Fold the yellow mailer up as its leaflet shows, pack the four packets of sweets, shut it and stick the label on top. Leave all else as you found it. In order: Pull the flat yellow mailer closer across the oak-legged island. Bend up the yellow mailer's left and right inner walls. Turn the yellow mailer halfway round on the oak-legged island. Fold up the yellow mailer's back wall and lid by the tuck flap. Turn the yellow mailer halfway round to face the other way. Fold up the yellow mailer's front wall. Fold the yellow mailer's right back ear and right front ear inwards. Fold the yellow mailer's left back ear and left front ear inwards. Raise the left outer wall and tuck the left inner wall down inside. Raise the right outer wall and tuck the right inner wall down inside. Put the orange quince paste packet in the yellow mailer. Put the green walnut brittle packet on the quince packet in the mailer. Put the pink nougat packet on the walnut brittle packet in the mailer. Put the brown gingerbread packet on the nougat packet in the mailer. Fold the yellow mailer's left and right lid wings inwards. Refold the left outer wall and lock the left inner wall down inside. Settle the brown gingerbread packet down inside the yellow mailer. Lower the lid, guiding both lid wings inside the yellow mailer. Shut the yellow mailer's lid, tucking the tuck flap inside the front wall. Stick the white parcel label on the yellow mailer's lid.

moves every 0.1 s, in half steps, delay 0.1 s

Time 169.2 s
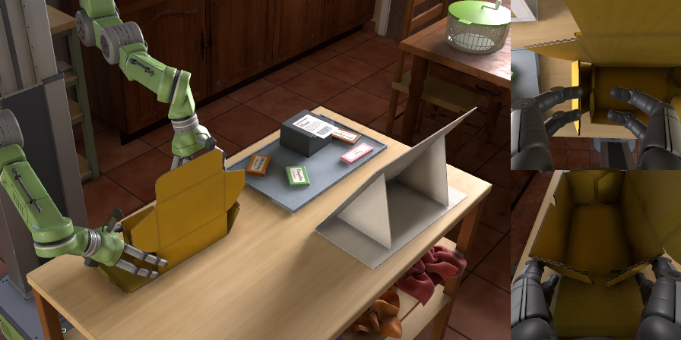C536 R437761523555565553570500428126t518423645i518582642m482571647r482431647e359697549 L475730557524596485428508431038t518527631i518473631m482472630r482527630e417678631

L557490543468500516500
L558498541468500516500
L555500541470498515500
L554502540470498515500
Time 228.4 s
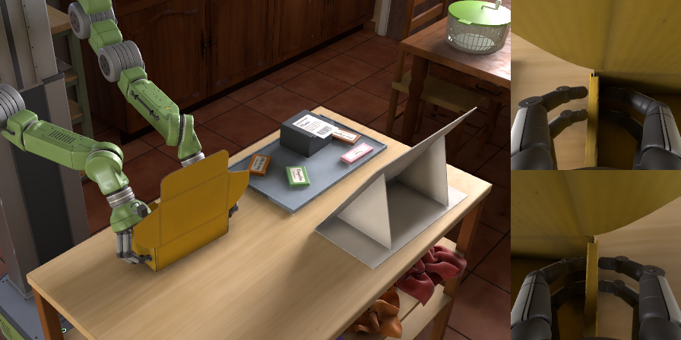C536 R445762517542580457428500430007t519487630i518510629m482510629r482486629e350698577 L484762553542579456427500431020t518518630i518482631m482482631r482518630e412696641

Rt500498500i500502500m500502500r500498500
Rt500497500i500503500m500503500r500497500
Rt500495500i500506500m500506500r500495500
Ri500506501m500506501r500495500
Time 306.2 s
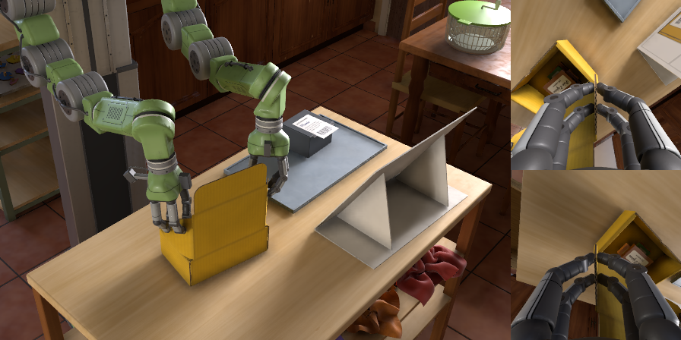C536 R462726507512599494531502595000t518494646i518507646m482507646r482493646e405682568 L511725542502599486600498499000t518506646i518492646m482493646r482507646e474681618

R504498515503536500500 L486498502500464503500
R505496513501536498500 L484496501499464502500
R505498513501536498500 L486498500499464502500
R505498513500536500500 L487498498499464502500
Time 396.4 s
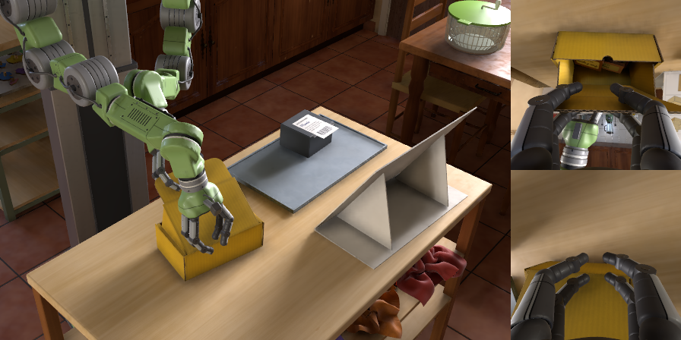C536 R481743513524597490421513441020t518482646i518518646m482525650r482482647e410675572 L462728550541571442582500558040t519528646i518472647m482472647r482528646e445712657

R499510502m500502499 L487482518510500507500
R498514503m500501499 L487482518511500508500
R498514503m500500499 L487494518513500509500
Rm500499500 L487520518513500509500
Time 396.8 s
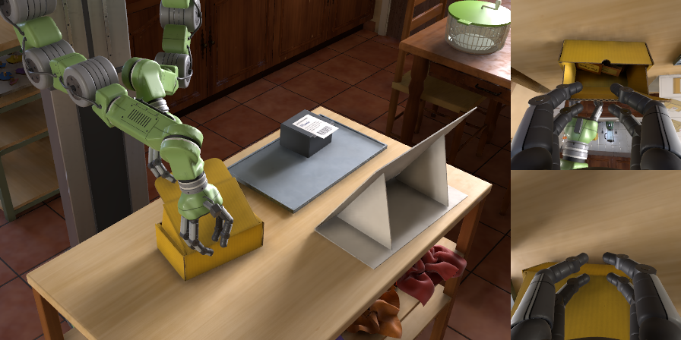C536 R481743512524597489421513441020t518482646i518518646m482524647r482482647e410675572 L459726554536578448582500557040t519528646i518472647m482472647r482528647e445709656

Rm500498500 L488542521513500509500
Rm500497500 L487546522513500509500
Rm500496500 L488548521515500510500
Rm500496500 L489550516515500510500
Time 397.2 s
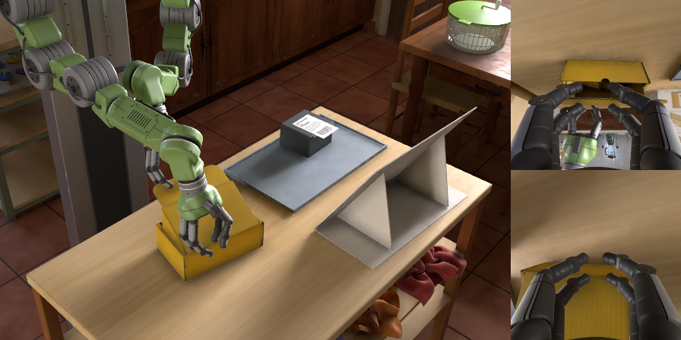C536 R481744512524597489421513441020t518482646i518518646m482523647r482482647e410675572 L457735558532584455582500557040t519528646i518472647m482472647r482528647e446710657

Rm500495500 L492552511515500510500i500500499m500500499
Rm500495500 L495552511515500510500
Rm500495500 L496540509510500507500
Rm500495500 L498518506505500503500
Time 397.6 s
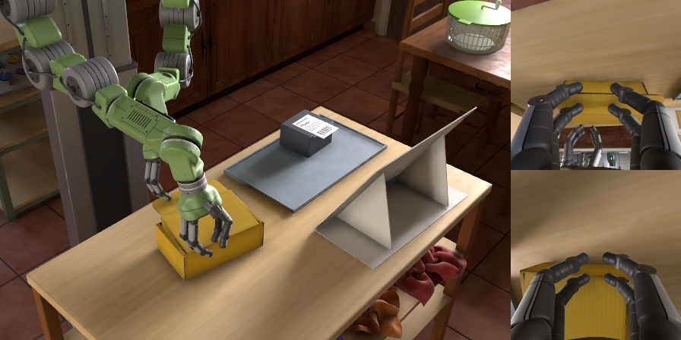C536 R481744512524597489421513441020t518482646i518518646m482519646r482482647e410675572 L455746560526590464582499557040t519528646i518473646m482472646r482528647e446710657

hold
hold
Lr500501499
Rm500499501
L500502500498500499500m500500501
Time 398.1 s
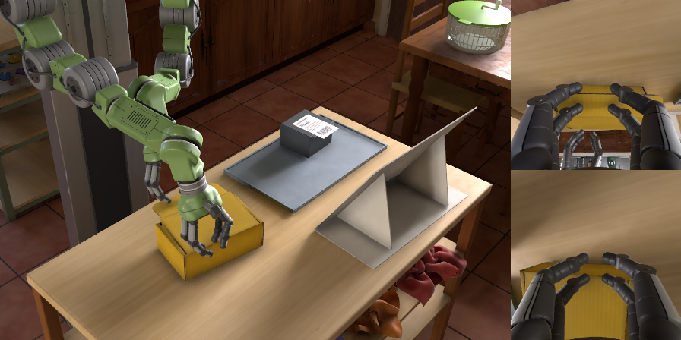C536 R481744512524597489421513441020t518482646i518518646m482517646r482482647e410675572 L455746560526590465582499557040t519528646i518472646m482472646r482528646e446710657

L499516502492500494500
R502508504m500500501 L499530502485500490500r500500501
L500536503479500485500m500499500
Rm500501501 L503536500474500484500
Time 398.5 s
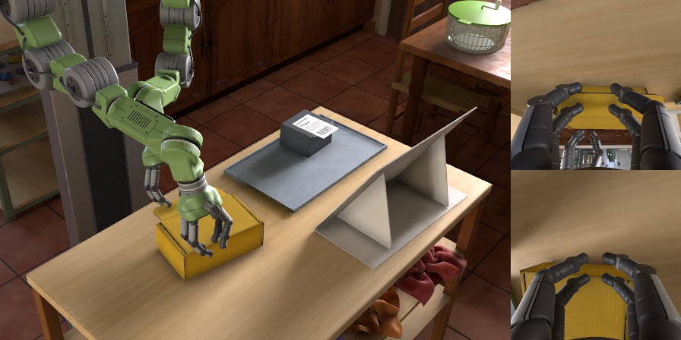C536 R481744512524597489421513441020t518482646i518518646m482516646r482482647e410675572 L455751560532584456582499558040t519528646i518472646m482473647r482529647e446713662

L506536495475502483500
R500510503m500501501 L509534491477502484500
R500510503m500501501 L506524495485500490500
L502512497
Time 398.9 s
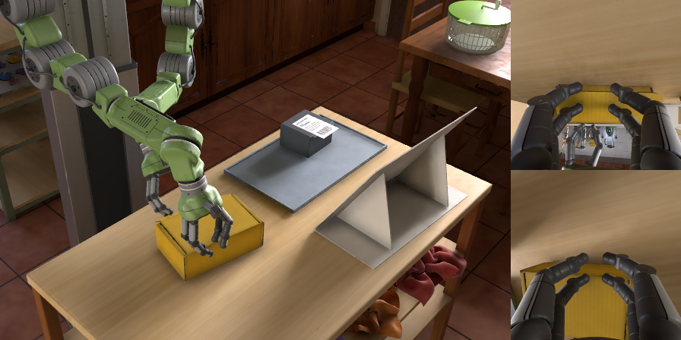C536 R481744513524597489421513441020t518482646i518518646m482517646r482482647e410675571 L457756558540572443582500558040t519528646i518472646m482472646r482528646e447716669

Rm500502501 Lm500499501
Re494532505
Re494532505
Rm500503501 Lr500499500
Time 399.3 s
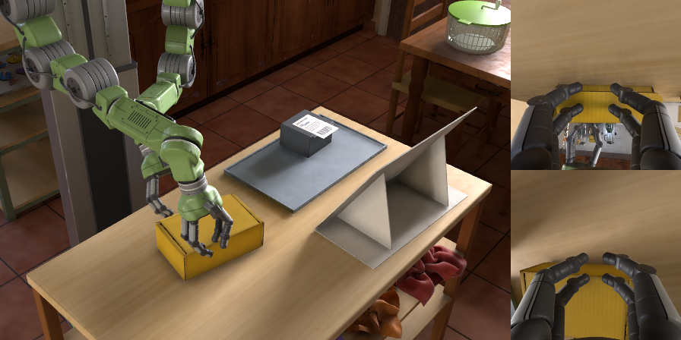C536 R481744513524597489421513441020t518482646i518518646m482517646r482482647e410677572 L456756558540572443582500558040t519528646i518472646m482473646r482528647e447716669

Rm500503502
L503506500500500500500m500498501
L506510495497500498500
Rm500503502 L510512490495500497500
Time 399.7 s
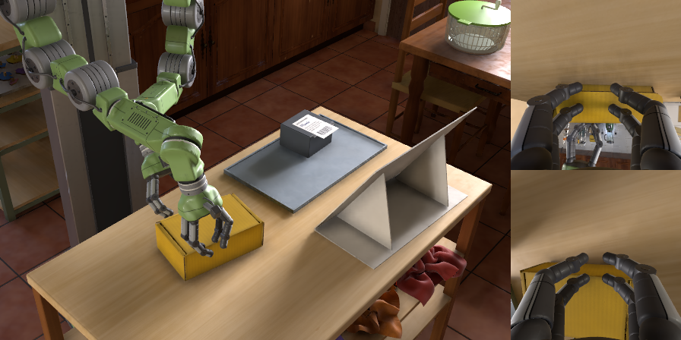C536 R481744513524597489421513441020t518482646i518518646m482517646r482482647e410678572 L457756558541570441582500557040t519528646i518472646m482472646r482528646e447717669

L510508485495500497500
L511504484
Rm500503502
Rm500504502 L506500495500500500500
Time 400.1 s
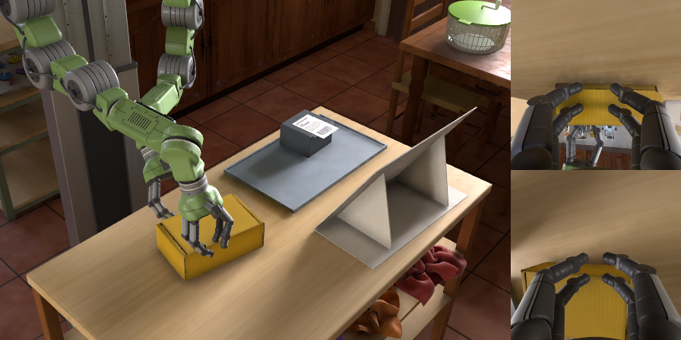C536 R481744512524596489421513441020t518482646i518518646m482517647r482482647e410678572 L458757556542568440582500557040t519528646i518472646m482473646r482528646e447717669

Lm500497502
hold
L503500495
L506492492
L509484491m500496501
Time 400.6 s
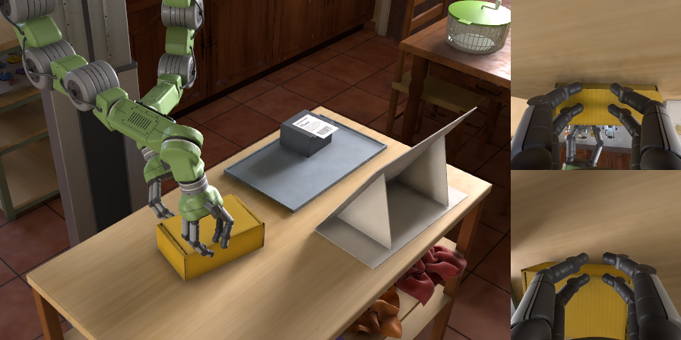C536 R481744512524596489421513441020t518482646i518518646m482517647r482482647e410678572 L458756555542568439583500556040t519528646i518472646m482473647r482527646e447717669

L510480490
Rm500505502 L509478491
L507476490
L506480492
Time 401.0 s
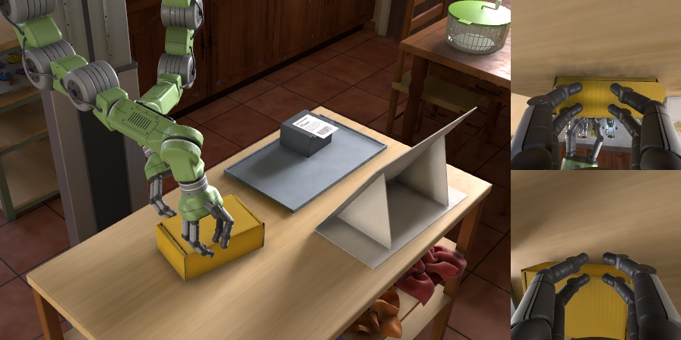C536 R481744512524596489421513441020t518482646i518518646m482517647r482482647e410678572 L460752554541568440582500557040t519528646i518473646m482470647r482528647e447716667

L503488495m500500501
L501494498i500499501m500502499
Lm500503499
Rm500506502
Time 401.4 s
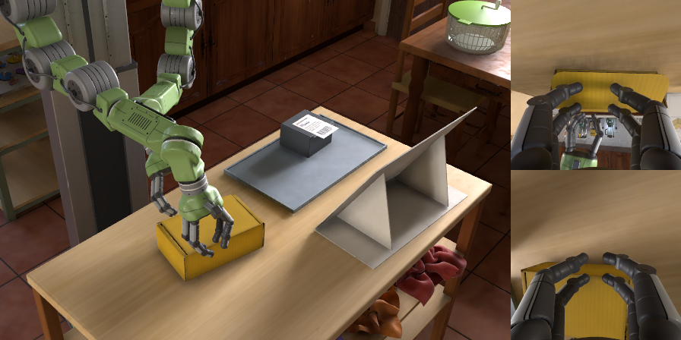C536 R481744512524596489421513441020t518482646i518518646m482517647r482482647e410678572 L460750553542568440582500557039t519528646i518473646m482472647r482528647e447716666

Li500498501
L495506507
L491514513
L489518516
L490520518
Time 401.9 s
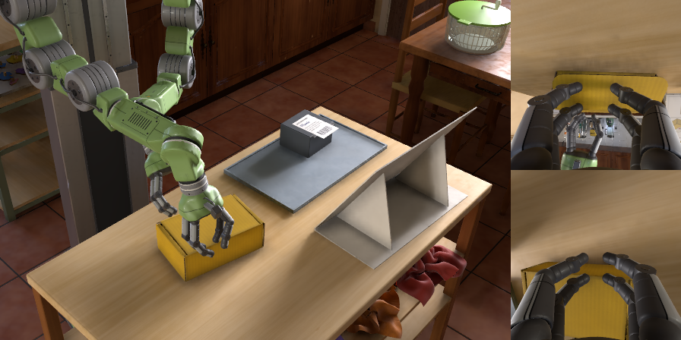C536 R481744512524596489421513441020t518482646i518518646m482518646r482482647e410678572 L459752555542568440582500557040t519528646i518472647m482472647r482528647e447716668

L490520518
Rm500506502 L490520515
L494512508
hold
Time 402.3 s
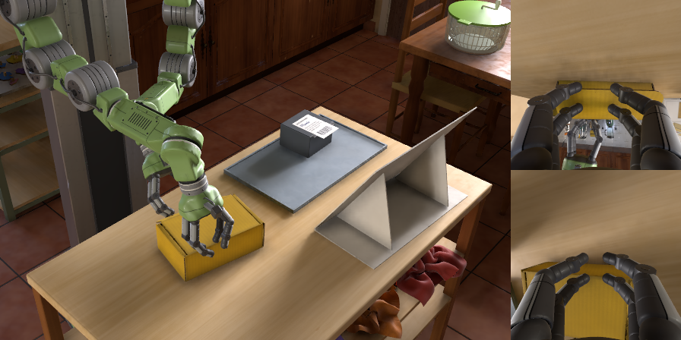C536 R481744512524596489421513441020t518482646i518518646m482518646r482482647e410678572 L457755558542568440582500557041t519528646i518471647m482472646r482528647e447717671

Li500501499r500501500
Rm500506502
hold
L501496498
L502488497
L502480497
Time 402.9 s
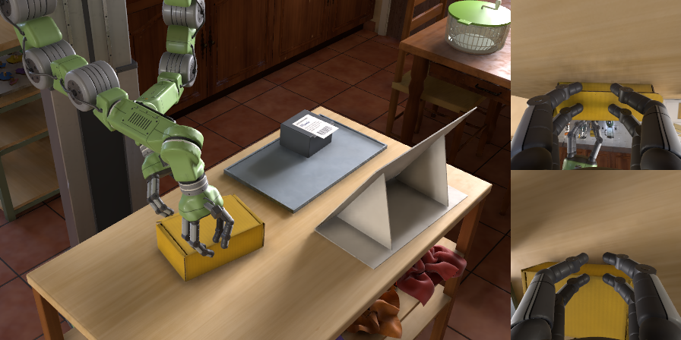C536 R482744512524596489421513441020t518482646i518518646m482518646r482482647e410678572 L457754558542568440582500557040t519528646i518472646m482472646r482528646e447717670

R497512505500502500500 L502480497
Rm500507502 L502478497
L503478495t500500501
L505478493i500499501
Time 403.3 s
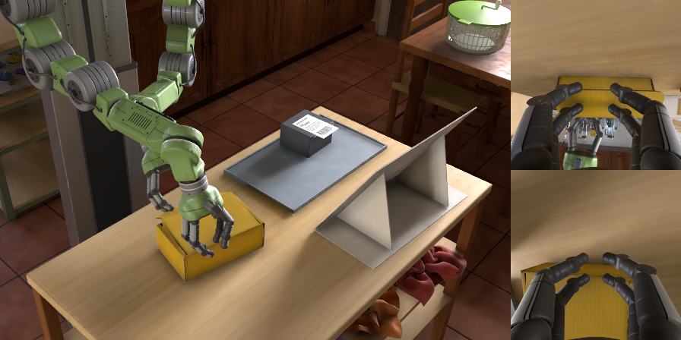C536 R482744512524596488420513441020t518482646i518518646m482518646r482482647e410678572 L457750557542568440582500557040t519528646i518472646m482472647r482528646e447716670

L505478493
L505478493
L505480493
Rm500507503e500528500
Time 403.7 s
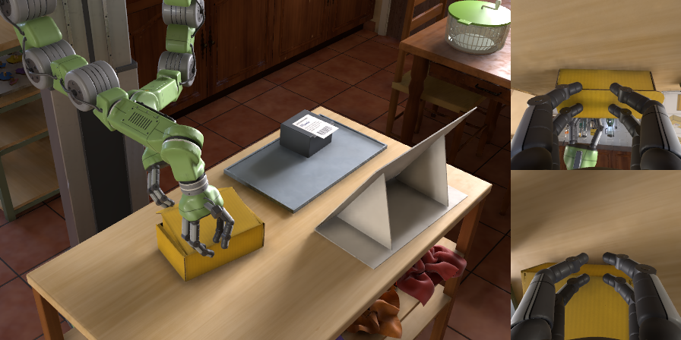C536 R482744512524596488420513441020t518482646i518518646m482518646r482482647e410678572 L458746556541568440582500557040t519528647i518472647m482472647r482528646e447715669

Re500528500 L502494497
Re500520500
Re500518500 L502498497
Rm500506503e500518500
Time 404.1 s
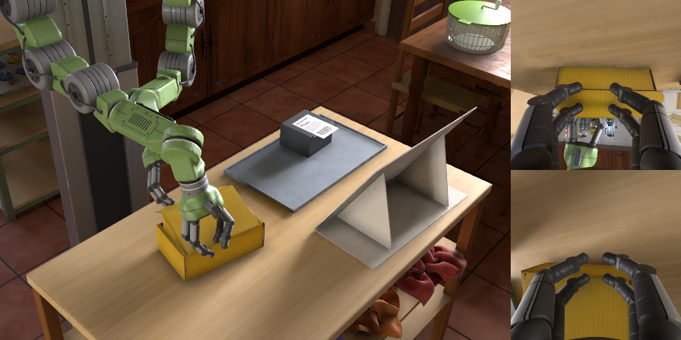C536 R482744512524596489420513441020t518482646i518518646m482518646r482482647e410679572 L458746556541568440582500557040t519528647i518472647m482472647r482528646e447715668

Re500516500
Re500516500 L502496497
Re500516500 L505488493t499501499
Re500516500 L508478489
Re500516500 L510472485
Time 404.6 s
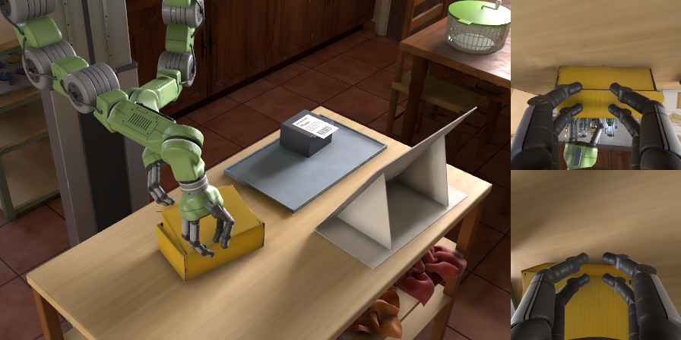C536 R482744512524596488420513441020t518482646i518518646m482518647r482482647e410679572 L459744556541568440582500557040t518528646i518472647m482472646r482528646e447715668

L510472485
L511474484
Re500516500 L513476482t500499500i500504499m500504499r500496499
L514478480t500495499i500509498m500509498r500491498
